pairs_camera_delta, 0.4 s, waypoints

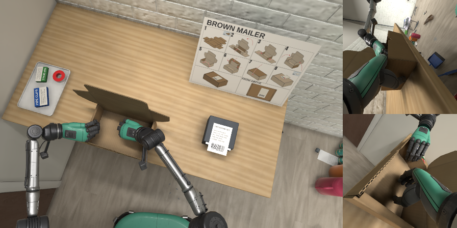R -161 79 1019, 3 0 100, -98 -20 2, 44, tips 14 18 124, 21 78 125, 4 77 125, -13 77 122, -27 79 110. L -322 60 1013, 37 -27 89, -91 -32 28, 4, tips 19 -35 124, 20 -54 125, 4 -55 126, -13 -57 121, -27 -58 110. Base. Camera 1874, 0 -25 -97

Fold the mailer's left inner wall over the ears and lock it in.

R: position x=+2 y=+5 z=+14 rotation rx=-0.6 ry=-0.1 rz=-0.1 grip=+1 thumb thumb_x=+6 thumb_y=-2 thumb_z=+0 index index_x=+1 index_y=+0 index_z=+1 middle middle_x=+0 middle_y=+0 middle_z=+0 ring ring_x=+0 ring_y=+0 ring_z=+0 little little_x=+0 little_y=+0 little_z=+0 | L: position x=+0 y=-4 z=+5 rotation rx=+4.4 ry=+4.2 rz=+0.6 grip=-4 thumb thumb_x=-5 thumb_y=-23 thumb_z=-9 index index_x=+1 index_y=+12 index_z=-5 middle middle_x=+1 middle_y=+6 middle_z=-3 ring ring_x=+0 ring_y=+1 ring_z=-1 little little_x=+1 little_y=+4 little_z=-1 | base forward=+0 left=+0 turn_left=+0.0
